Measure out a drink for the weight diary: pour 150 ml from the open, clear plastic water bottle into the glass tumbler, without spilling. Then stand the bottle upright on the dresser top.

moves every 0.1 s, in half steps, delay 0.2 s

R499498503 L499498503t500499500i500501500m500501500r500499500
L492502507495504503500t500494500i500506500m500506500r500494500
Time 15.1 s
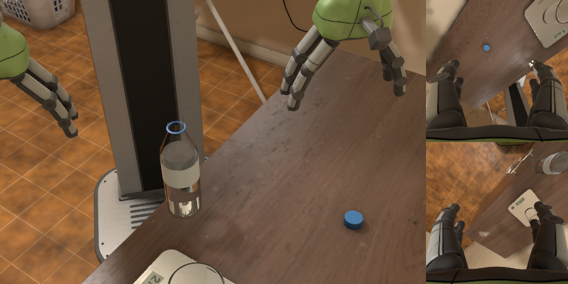C542 R433619387500600500599500516126t518426647i518574647m482574647r482426647e418577461 L542619403500600500401500484126t518574647i518426647m482426647r482574647e521577475

L485510514489508509500t500488500i500512500m500512500r500488500
L475520524483514515500t500489500i500511500m500511500r500489500
L465530535475520520500t500491500i500510500m500510500r500490500
L456540543468524524500t500495500i500504500m500504500r500496500
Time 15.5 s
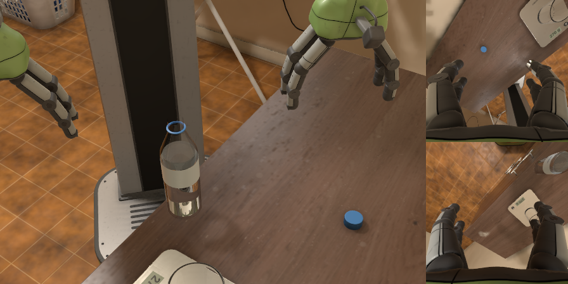C542 R433619387500600500599500516126t518426647i518574647m482574647r482426647e418577460 L538622406492599490401491492107t518562647i518438647m482438647r482562647e521582481

L448546550462526525500t500502500i500501500m500501500r500499500
L443552553459528525500t500496501i500515501m500515501r500485501
L441556557456528524500t500502500i500501500m500501500r500499500
L441560557455528522500t500497500i500503500m500503500r500497500
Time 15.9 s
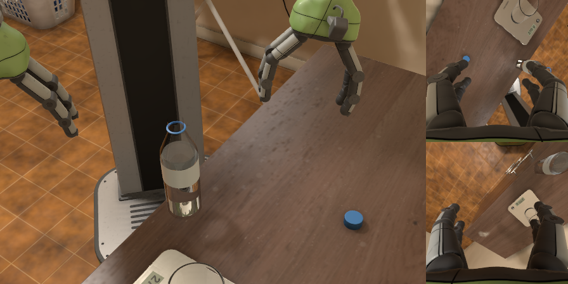C542 R433619387500600500599500516126t518426647i518574647m482574647r482426647e418577460 L528631415474591469404477513100t518560647i518444647m482444647r482556647e517599502

L441562554454526521500t500500499i500494499m500494499r500506499
L442562551451524520500t500499499
L446564549450522518500
L448562545449520517500
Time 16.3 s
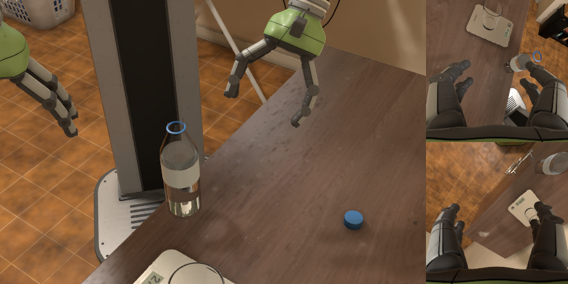C542 R433619387500600500599500516126t518426647i518574647m482574647r482426647e418577460 L515643425454571447413473540098t518558647i518444647m482444647r482556647e508615525

L498498501500500500500
hold
R501504497
hold
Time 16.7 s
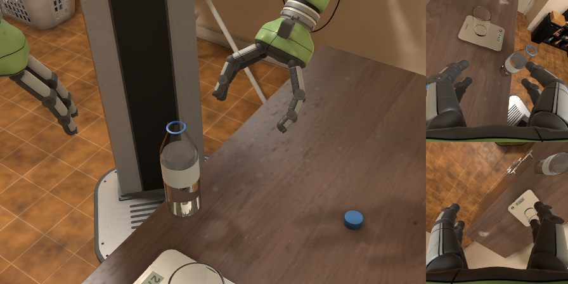C542 R433618388500600500599500516126t518426647i518574647m482574647r482426647e418577461 L513645426451567443414475544099t518558646i518443647m482443647r482557647e507617528

hold
L499498503500500500500
hold
hold
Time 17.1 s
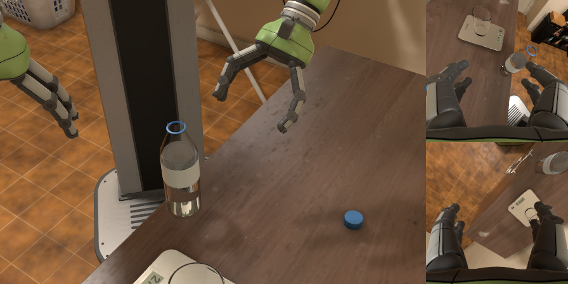C542 R433619387500600500599500516126t518426647i518574647m482574647r482426647e418577460 L513645426451567443414475544099t518558646i518443647m482443647r482557647e507616528

hold
hold
hold
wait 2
R498498501 L499502503
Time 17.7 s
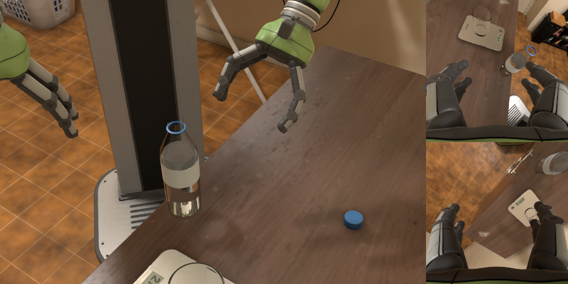C542 R433619387500600500599500516126t518426647i518574647m482574647r482426647e418577461 L513644426451566443414475544099t518558646i518443647m482443647r482557647e507616528

L501500502504498500500
L515484491514494496500
hold
hold
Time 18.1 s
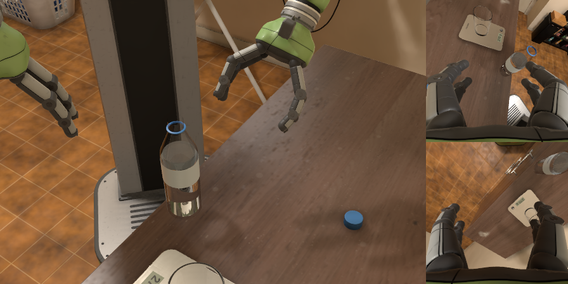C542 R433619387500600500599500516126t518426647i518574647m482574647r482426647e418577460 L514643425453569445413474541099t518558646i518443647m482443647r482557647e508615526

hold
hold
hold
hold
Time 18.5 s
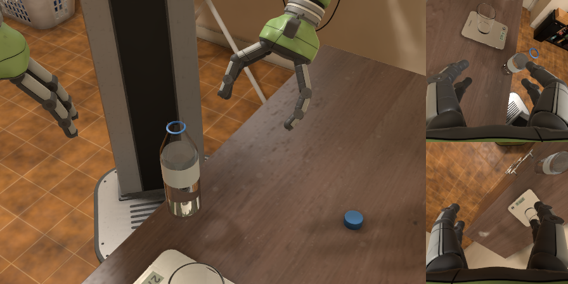C542 R433619387500600500599500516126t518426647i518574647m482574647r482426647e418577460 L515643425454571446412473540099t518558646i518443647m482443647r482557647e508615525

hold
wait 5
L498500501
L497504502498502501500
L490512503497504502500
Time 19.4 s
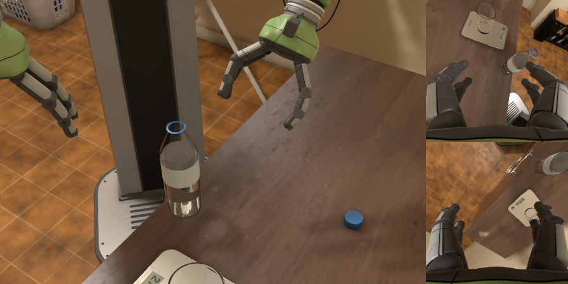C542 R433619387500600500599500516126t518426647i518574647m482574647r482426647e418577460 L515643425454571446412473540099t518558646i518443647m482443647r482557647e508615525

L484522505493508504500
L480532505487512506500
L476538507484514508500
L473542509482516509500
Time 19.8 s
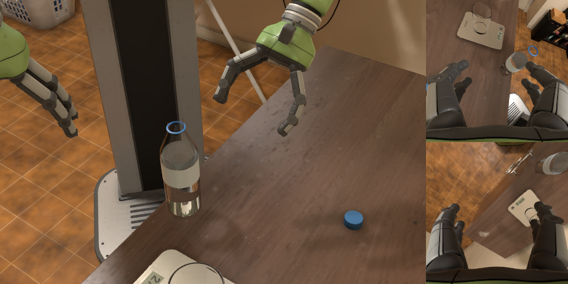C542 R433619387500600500599500516126t518426647i518574647m482574647r482426647e418577460 L511649425448565445417474548099t518558646i518443647m482443647r482557647e507617527

L470546511477516509500
L469546514474514511500
L468544517472512512500
L469540519471510510500
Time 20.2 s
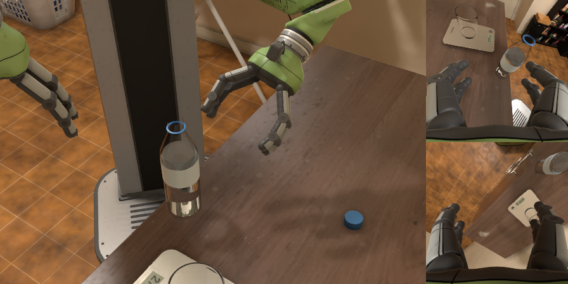C542 R433619387500600500599500516126t518426647i518574647m482574647r482426647e418577460 L505657427438553442424477560099t518558646i518443647m482443647r482557647e505622530

L474534518470506509500
L479528520470504509500
L482524520470502509500
L484520519472498508500
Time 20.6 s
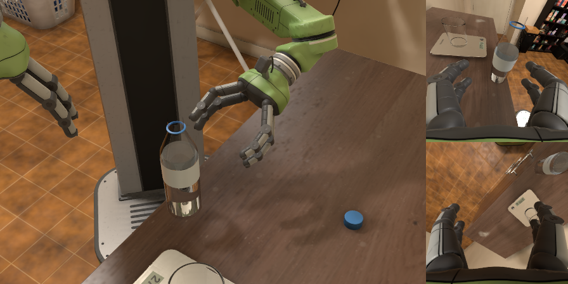C542 R433619387500600500599500516126t518426647i518574647m482574647r482426647e418577460 L499664430432536436428486568099t518558646i518443647m482443647r482557647e503627535

L489516516475496506500
L493510516479494503500
L495506515483494503500
L496504512488496503500
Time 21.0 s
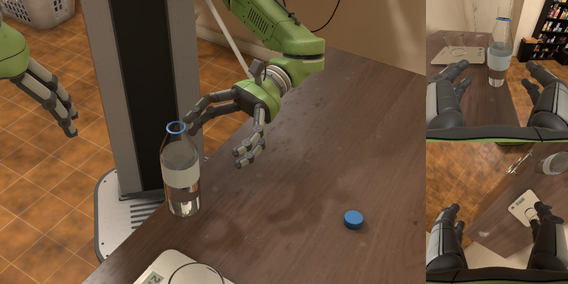C542 R433619387500600500599500516126t518426647i518574647m482574647r482426647e418577460 L497667433432520429427496568099t518558646i518443647m482443647r482557647e500629539

L498502508491496501500
L500502504496498500500
L499500503498500501500
hold
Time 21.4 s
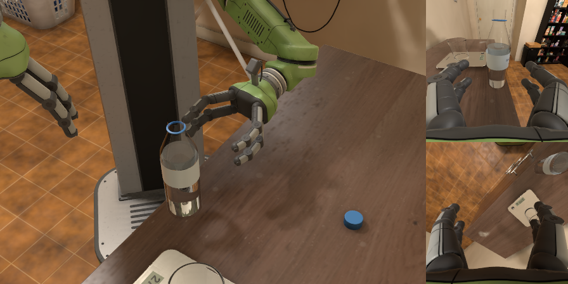C542 R432619387500600500599500516126t518426647i518574647m482574647r482426647e418577460 L496668435434514426425500566099t518558646i518443647m482443647r482557647e498630541

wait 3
L499498503
L500498504
hold
L499498503
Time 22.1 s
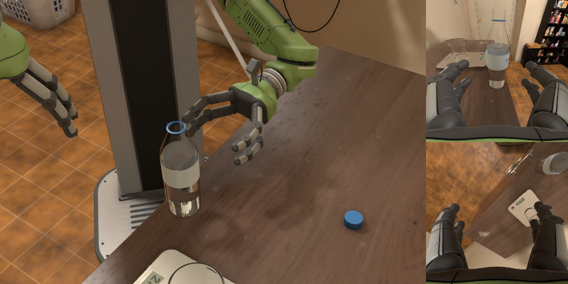C542 R433619387500600500599500516126t518426647i518574647m482574647r482426647e418577460 L496668435434514426425500567099t518558646i518443647m482443647r482557647e498630541

hold
Lt500498500
L491502494t500493500i500505500m500505500r500495500
L478506478
L467510464t500496500i500505500m500505500r500495500
L456512454i500505500m500505500r500495500
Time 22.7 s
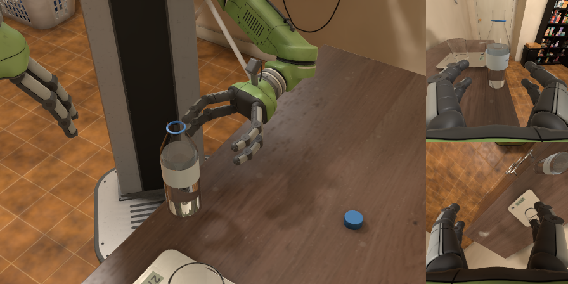C542 R432619387500600500599500516126t518426647i518574647m482574647r482426647e418577460 L494669433434514426425500567090t518552646i518446647m482446647r482554647e499630541

L455508452i500505500m500505500r500495500
L461506458t500499500i500505500m500505500r500495500
L470502469t500497500i500505500m500505500r500495500
L478500478t500496500i500505500m500505500r500495500
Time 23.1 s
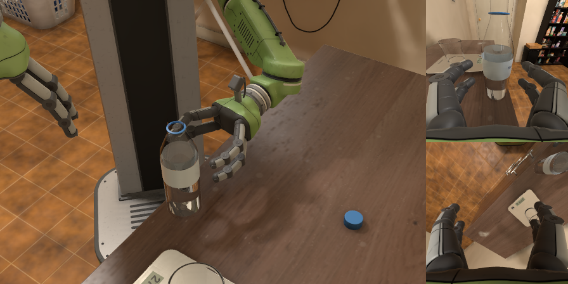C542 R433619387500600500599500516126t518426647i518574647m482574647r482426647e418577460 L486671424434514426425500567084t518551646i518451647m482451647r482549647e503632536

L487498489t500496500i500505500m500505500r500495500
Lt500496500i500505500m500505500r500495500
Lt500497500i500505500m500505500r500495500
Lt500496500i500505500m500505500r500495500
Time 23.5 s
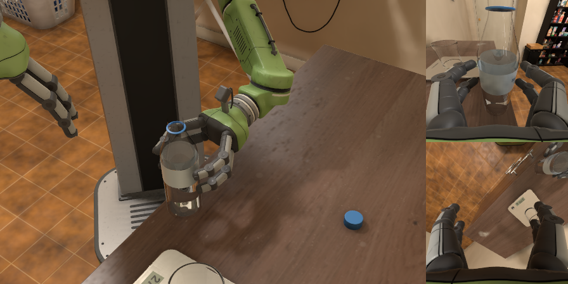C542 R432619387500600500599500516126t518426647i518574647m482574647r482426647e418577460 L482671420434514426425500567073t518546646i518457647m482457647r482543647e504632535

Lt500495500i500505500m500505500r500495500
Lt500495500i500505500m500505500r500495500
Lt500495500i500505500m500501500r500499500
Lt500495500i500501500m500499500r500501500
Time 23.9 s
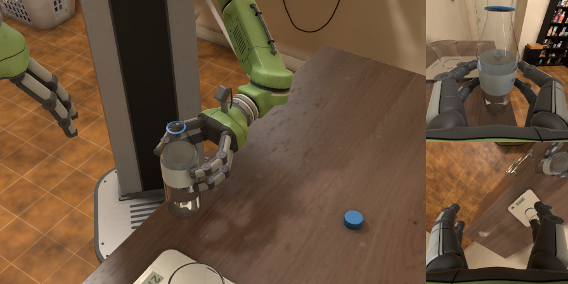C542 R433619387500600500599500516126t518426647i518574647m482574647r482426647e418577460 L482671420434514426425500567063t518541646i518462647m482462647r482539647e504632535

Lt500495500i500499500
Lt500500501i500501500m500501500r500499500
Lt500496500i500509499m500508499r500492499
Lt500491499i500516498m500515498r500485498
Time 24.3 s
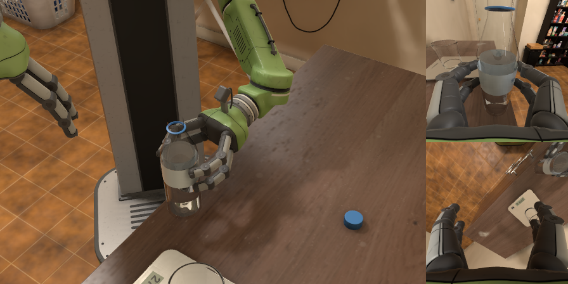C542 R433619387500600500599500516126t518426647i518574647m482574647r482426647e418577460 L482671420434514426425500567059t518537647i518463647m482461647r482539647e504632535

Lt500488497i500519496m500519497r500482497
Lm500517497
hold
L501488502
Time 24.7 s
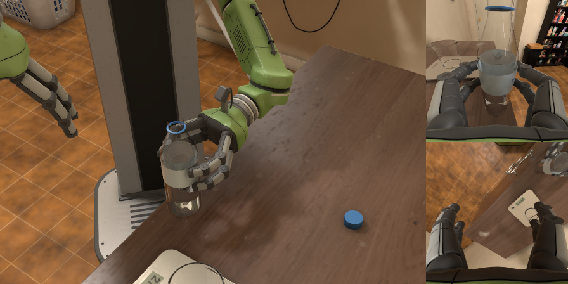C542 R433619387500600500599500516126t518426647i518574647m482574647r482426647e418577460 L482671420434514426425500567053t518535646i518466646m482464646r482536646e504632535

L505472504
L502450496
L496436486501500502500
L489442474510500505500
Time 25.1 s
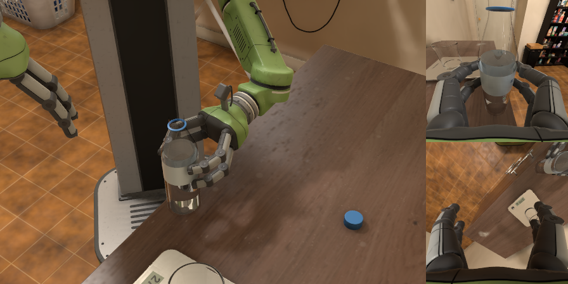C542 R433619387500600500599500516126t518426647i518574647m482574647r482426647e418577460 L483666419434514426425500566051t518534646i518467646m482466646r482535646e504631536

L487462466522500513500
L484480463528500516500
L484488458531500516500
L484494458531500516500
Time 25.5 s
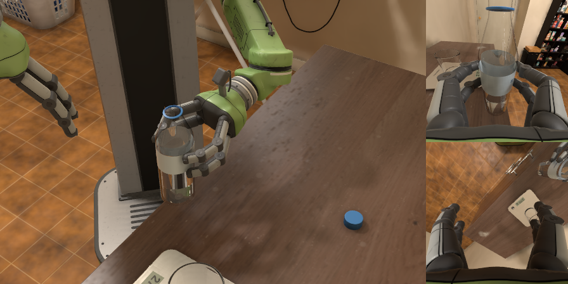C542 R432619387500600500599500516126t518426647i518574647m482574647r482426647e418577460 L480658413433518428426487566051t518534646i518467646m482466646r482535646e505629531

L484498458531500516500
L484500458531500516500
L488502456531500516500
L489506455531500516500
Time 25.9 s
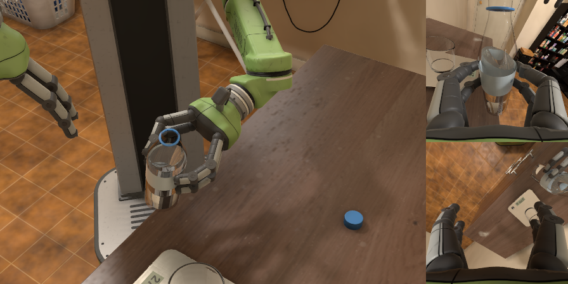C542 R433619387500600500599500516126t518426647i518574647m482574647r482426647e418577460 L477658404430526433429463560051t518534646i518467646m482465646r482535646e507626519

L492510456533500515500
L497514460532498514500
L501514462530498515500
L504514467527500514500
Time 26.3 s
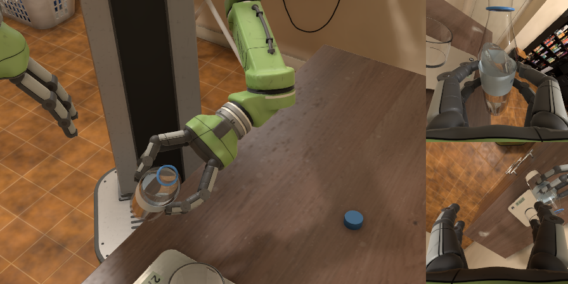C542 R433619387500600500599500516126t518426647i518574647m482574647r482426647e418577460 L475661392426532441436439547051t518534646i518467646m482465646r482535646e509623504

L507512473523500512500
L506510480519500507500
L506508487513500506500
L506504494508498505500
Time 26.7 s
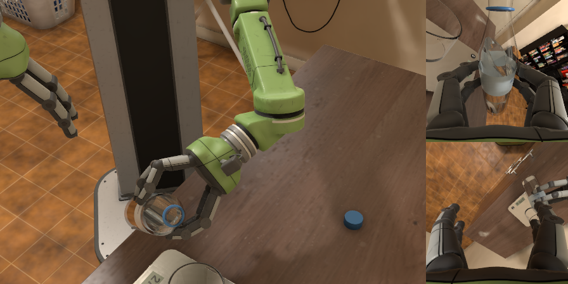C542 R433619387500600500599500516126t518426647i518574647m482574647r482426647e418577461 L475665386423535447442427536051t518534646i518467646m482465646r482535646e512619492

hold
hold
hold
L498496501503500501500
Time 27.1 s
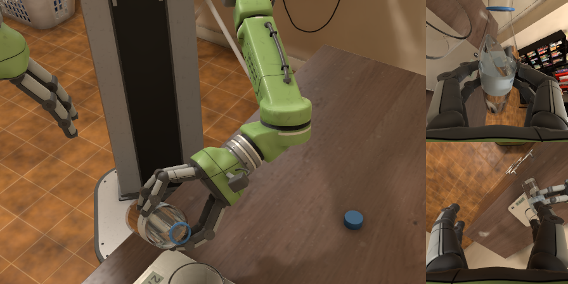C542 R433619387500600500599500516126t518426647i518574647m482574647r482426647e418577461 L476666385422535448444424532051t518534646i518467646m482465646r482535646e512618490

L498500501509500504500
L501504502516500507500
L503502501523500512500
L502496499527500514500
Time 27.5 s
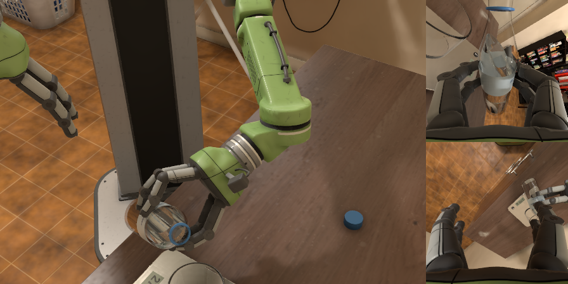C542 R432619387500600500599500516126t518426647i518574647m482574647r482426647e418577461 L476666385422536450445421529051t518534646i518467646m482465646r482535646e513617488

L501490502528500516500
L500484507528500516500
L498482508527500514500t500488498i500518496m500518496r500482496e507486477
L499482505526500512500e507488477
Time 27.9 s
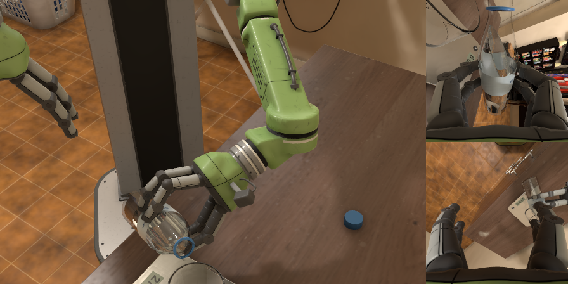C542 R433619387500600500599500516126t518426647i518574647m482574647r482426647e418577461 L476666385417536457455412512051t518534646i518467646m482465646r482535646e515613482

L500484504520500509500e506492480
L499488503511500507500
L499492503508500505500
hold
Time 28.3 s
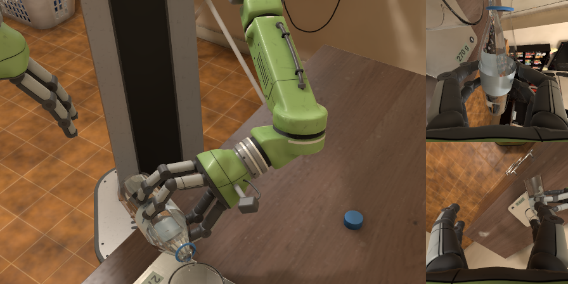C542 R432619387500600500599500516126t518426647i518574647m482574647r482426647e418577461 L476663385414536463463407496050t518533646i518467646m482465646r482534646e516612479

L500494504503502501500
L499494503504502502500
L499494503504500502500
hold
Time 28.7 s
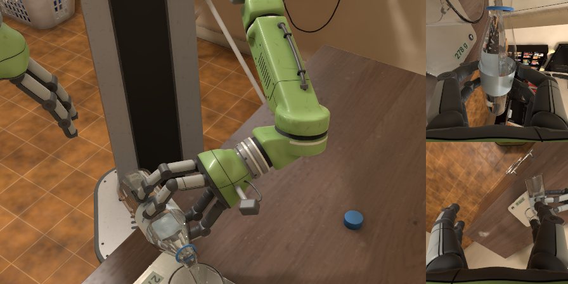C542 R433619387500600500599500516126t518426647i518574647m482574647r482426647e418577461 L476663385414536465464407494050t518533646i518467646m482465646r482534646e516611478

L500496504504500502500
L499494503
L499494503504500502500
L499494503
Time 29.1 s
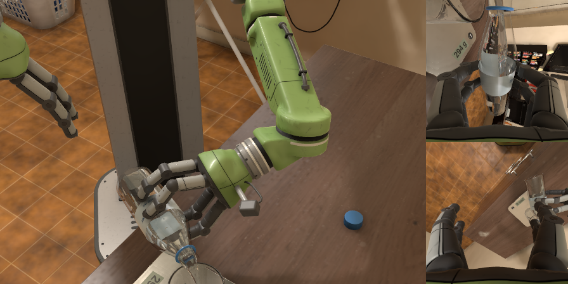C542 R433619387500600500599500516126t518426647i518574647m482574647r482426647e418577461 L476662385413535465466406492050t518533646i518467646m482465646r482534646e516610477

L499492503503500501500
L499494503504500502500
L499494503504500502500
hold
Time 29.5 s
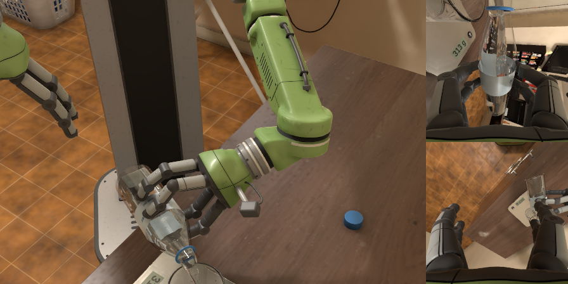C542 R433619387500600500599500516126t518426647i518574647m482574647r482426647e418577461 L476662385412535466467406489050t518533646i518467646m482465646r482534646e516609477

L500494504503500501500
hold
hold
hold
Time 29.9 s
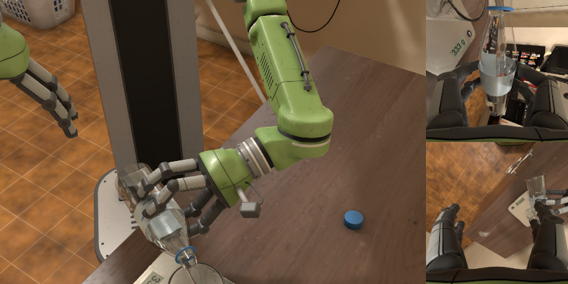C542 R433619387500600500599500516126t518426647i518574647m482574647r482426647e418577461 L476661385412535467468406487050t518533646i518467646m482465646r482534646e516609476

hold
hold
L501494502501500502500
L501494502504500502500
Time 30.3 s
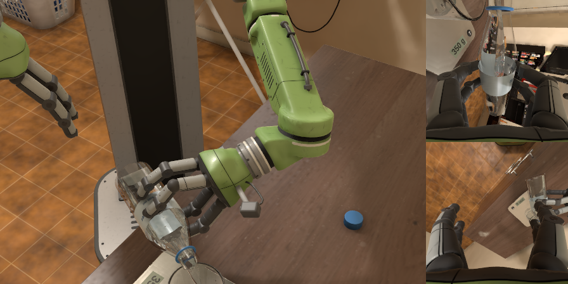C542 R433619387500600500599500516126t518426647i518574647m482574647r482426647e418577461 L476661385412535467468406487050t518533646i518467646m482465646r482534646e516609476

hold
L499496503
hold
hold
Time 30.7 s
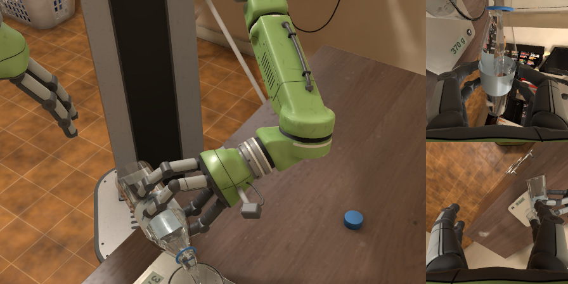C542 R433619387500600500599500516126t518426647i518574647m482574647r482426647e418577461 L476661385412534468469406486050t518533646i518467646m482465646r482534646e517609476

hold
L499494503501500502500
L499494503503500501500e501502497
L501494502503500501500e501506497
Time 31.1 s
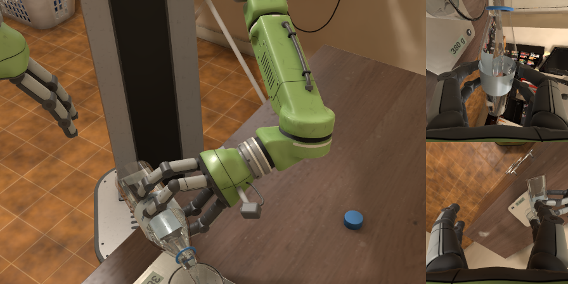C542 R433619387500600500599500516126t518426647i518574647m482574647r482426647e418577461 L476661385412534468469406486050t518533646i518467646m482465646r482534646e517608475

L500494504504500502500
hold
L499496503
hold
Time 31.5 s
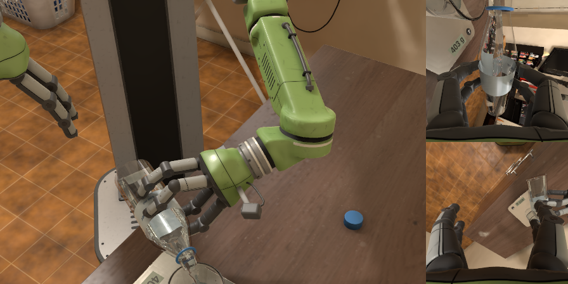C542 R433619387500600500599500516126t518426647i518574647m482574647r482426647e418577460 L476660385411534468470406483050t518533646i518467646m482465646r482534646e517609476

hold
L500504504492500495500
L499510505484500493500
L499512505480500491500
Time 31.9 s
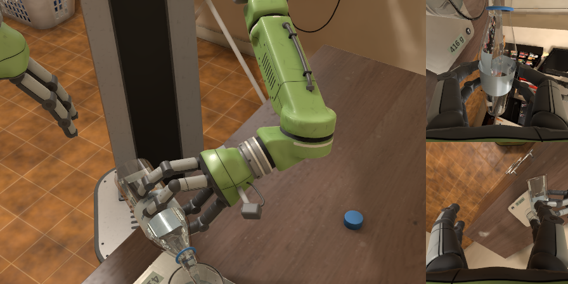C542 R433619387500600500599500516126t518426647i518574647m482574647r482426647e418577460 L476660385412534468470406484050t518533646i518467646m482465646r482534646e517610476

L499512505477500488500
L499512503473500486500
L501514502470500485500
L502514499469500484500
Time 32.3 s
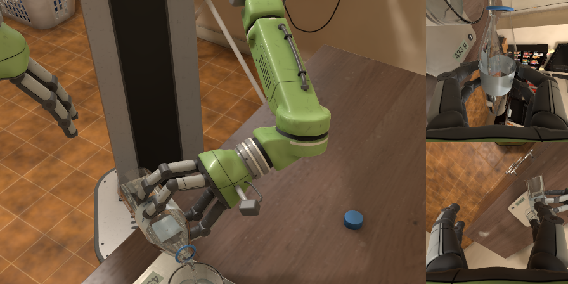C542 R433619387500600500599500516126t518426647i518574647m482574647r482426647e418577460 L476664385414536463462408499050t518533646i518467646m482465646r482534646e515614481

L501514502469498484500
L500502512470498485500
L499490526470500485500
L503480536469500484500
